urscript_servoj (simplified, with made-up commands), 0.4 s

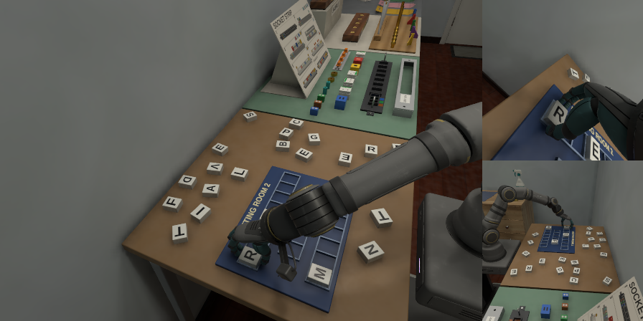R joints -50 31 -13 87 -30 39 61, 512 298 26, 0 -4 -100, 100 -2 0, 44, tips 13 11 104, 18 68 105, 3 68 105. Torso joints 379. Base. Camera 362 580 556, 36 -67 -65, -90 -43 -6
servoj([-0.8700, 0.5451, -0.2220, 1.5140, -0.5292, 0.6774, 1.0646])
rq_move(116)
set_thumb([0.013, 0.011, 0.104])
set_index([0.018, 0.068, 0.105])
set_middle([0.003, 0.068, 0.105])
set_torso([0.379])
set_base([0.000, 0.000, 0.0000])

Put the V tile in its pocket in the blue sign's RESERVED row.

servoj([-0.8533, 0.5181, -0.2111, 1.4930, -0.5116, 0.7149, 1.0236])
rq_move(95)
set_thumb([0.012, 0.008, 0.104])
set_index([0.018, 0.071, 0.105])
set_middle([0.003, 0.071, 0.105])
set_base([0.000, 0.000, 0.0001])
